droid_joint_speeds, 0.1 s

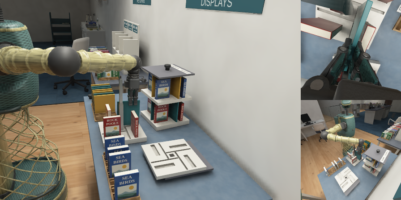R joints 112 63 61 108 -84 -82 -132, 690 -397 185, -4 -6 -100, 10 99 -7, 8. Torso joints 602. Base. Camera 275 -1562 725, 38 84 -39, 92 -40 4

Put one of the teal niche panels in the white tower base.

[-0.01, 0.00, -0.02, 0.00, -0.02, 0.01, 0.00, 1.00, 0.000, 0.000, 0.000, 0.00]
